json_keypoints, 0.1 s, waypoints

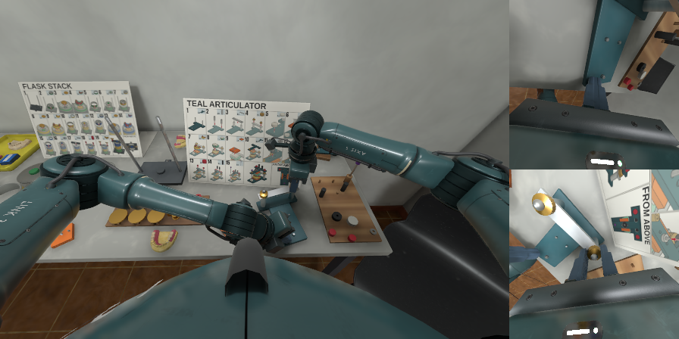R 466 -133 83, 0 0 -100, 98 -22 0, 24. L 320 -96 29, 16 -57 -81, 22 -78 59, 0. Base. Head -2 47. Camera 109 -2 533, 69 -2 -73, -3 -100 0
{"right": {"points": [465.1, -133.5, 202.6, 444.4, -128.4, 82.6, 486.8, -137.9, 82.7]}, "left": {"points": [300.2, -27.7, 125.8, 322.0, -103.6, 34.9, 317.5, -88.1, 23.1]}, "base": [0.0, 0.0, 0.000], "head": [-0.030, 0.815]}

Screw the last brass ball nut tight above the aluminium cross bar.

{"right": {"points": [465.6, -134.6, 200.2, 456.4, -130.9, 80.2, 475.2, -137.9, 80.2]}, "left": {"points": [301.5, -28.5, 122.8, 322.3, -104.2, 31.5, 317.6, -88.4, 19.6]}, "base": [0.5, 0.4, -0.001]}
